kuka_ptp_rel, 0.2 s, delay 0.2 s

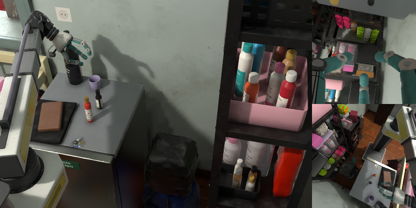R joints -20 130 130 -49 -105 33, 708 49 294, 0 -78 -63, 94 -22 27, 47, tips 0 -31 146, 27 16 147, -27 16 147. Torso joints 769. Camera -590 -638 1350, 70 20 -68, 25 -97 -3

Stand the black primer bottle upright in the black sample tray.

PTP_REL {A1 0.25, A2 -0.5, A3 -0.6, A4 1.06, A5 0.42, A6 0.13}
GRIP(47.7)
SET_torso({t1 -20.0})
